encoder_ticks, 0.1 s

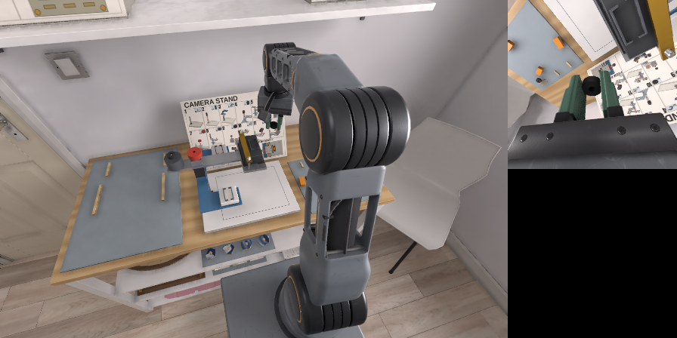R joints 6 16 90 0 74 -160, 512 -50 324, 0 0 -100, 43 90 -1, 22. Torso joints 494. Base. Head -15 50. Camera 14 146 738, 62 -17 -77, -26 -97 0
2119,2232,3067,2044,2894,223,22,494,0,0,2048,1878,2616

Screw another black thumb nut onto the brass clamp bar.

2048,2252,3034,2044,2906,217,0,494,0,0,2048,1879,2616
